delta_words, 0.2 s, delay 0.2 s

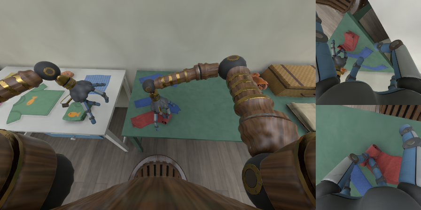R 60 700 364, 39 89 -25, -75 46 48, 1, tips 0 -11 181, 116 0 177, 0 10 180, -116 0 177. L -362 558 392, 43 90 4, -90 43 -8, 51, tips 0 35 179, 146 0 157, 0 -35 179, -146 0 158. Base. Head 0 56. Camera 1547, 0 83 55, 100 0 0

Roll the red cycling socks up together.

R left 7 down 13 away 4 tipnear 2 tipright 3 close 1t500512494i501500499m500487493r500500499 L right 0 tipaway 0 open 1t500501500i500500500m500500499r500500500 B500500500
